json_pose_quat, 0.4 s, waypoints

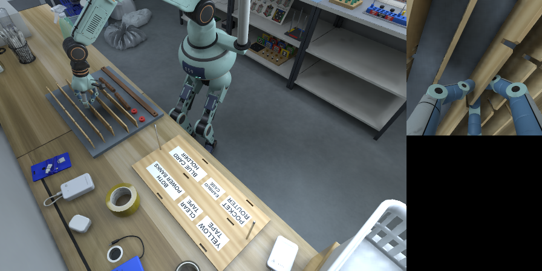R 563 -214 61, 18 -5 -98, 95 -27 18, 10, tips 0 -7 145, 14 9 147, -14 9 147. Base. Camera 973 638 810, -54 -33 -78, -52 86 0
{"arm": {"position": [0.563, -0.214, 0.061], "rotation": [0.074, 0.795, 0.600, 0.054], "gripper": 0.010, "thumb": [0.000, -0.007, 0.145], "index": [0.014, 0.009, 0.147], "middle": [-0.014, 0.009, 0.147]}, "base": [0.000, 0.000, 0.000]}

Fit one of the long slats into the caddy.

{"arm": {"position": [0.561, -0.202, 0.103], "rotation": [0.075, 0.792, 0.603, 0.055], "gripper": 0.000, "thumb": [0.000, 0.009, 0.136], "index": [0.010, -0.004, 0.142], "middle": [-0.010, -0.003, 0.142]}}
